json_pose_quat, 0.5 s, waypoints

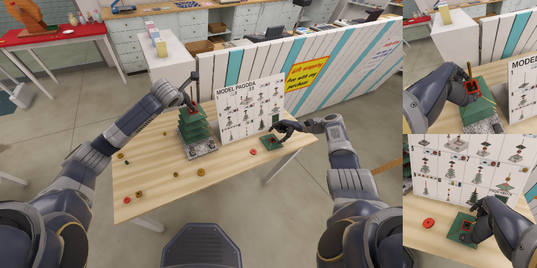R 586 -384 61, -16 47 -87, 95 32 0, 45, tips 15 6 124, 15 87 126, 6 44 74, -10 40 66, -21 39 60. L 621 54 239, 21 -45 -87, -91 -42 0, 19, tips 15 -23 124, 15 -68 126, 6 -45 63, -10 -42 56, -22 -42 51. Base. Camera 110 0 680, 61 1 -79, 1 -100 0
{"right": {"position": [0.586, -0.384, 0.061], "rotation": [0.210, -0.566, -0.783, -0.150], "gripper": 0.045, "thumb": [0.015, 0.006, 0.124], "index": [0.015, 0.087, 0.126], "middle": [0.006, 0.044, 0.074], "ring": [-0.010, 0.040, 0.066], "little": [-0.021, 0.039, 0.060]}, "left": {"position": [0.621, 0.054, 0.239], "rotation": [0.140, 0.814, -0.521, 0.217], "gripper": 0.019, "thumb": [0.015, -0.023, 0.124], "index": [0.015, -0.068, 0.126], "middle": [0.006, -0.045, 0.063], "ring": [-0.010, -0.042, 0.056], "little": [-0.022, -0.042, 0.051]}, "base": [0.000, 0.000, 0.000]}

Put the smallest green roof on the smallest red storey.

{"right": {"position": [0.584, -0.384, 0.036], "rotation": [0.211, -0.562, -0.786, -0.150], "gripper": 0.033, "thumb": [0.015, 0.014, 0.124], "index": [0.015, 0.080, 0.126], "middle": [0.006, 0.044, 0.075], "little": [-0.021, 0.040, 0.059]}, "left": {"position": [0.620, 0.053, 0.233], "rotation": [0.162, 0.801, -0.507, 0.272], "gripper": 0.004, "thumb": [0.016, -0.038, 0.121], "index": [0.017, -0.054, 0.121], "middle": [0.007, -0.045, 0.063], "ring": [-0.011, -0.042, 0.056], "little": [-0.021, -0.041, 0.052]}}
